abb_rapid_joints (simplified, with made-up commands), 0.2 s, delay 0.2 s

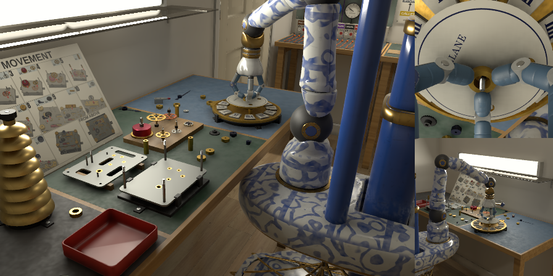R joints -14 -1 -51 120 -1 60 145, 328 -204 843, 2 0 -100, -100 2 -2, 21, tips 0 -19 132, 16 8 132, -17 8 132. Torso joints 320. Base. Camera -139 982 1269, 42 -81 -41, -88 -47 2
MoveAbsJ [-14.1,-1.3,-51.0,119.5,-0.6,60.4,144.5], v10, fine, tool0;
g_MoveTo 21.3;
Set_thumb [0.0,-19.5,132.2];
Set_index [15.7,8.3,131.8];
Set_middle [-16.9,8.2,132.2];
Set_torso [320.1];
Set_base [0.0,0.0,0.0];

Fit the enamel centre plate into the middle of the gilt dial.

MoveAbsJ [-14.1,-1.3,-50.9,120.8,-0.8,58.5,144.8], v30, fine, tool0;
g_MoveTo 6.7;
Set_thumb [0.0,-9.9,126.1];
Set_index [7.7,0.3,125.8];
Set_middle [-6.6,-1.1,124.2];
Set_base [0.0,-0.1,0.0];
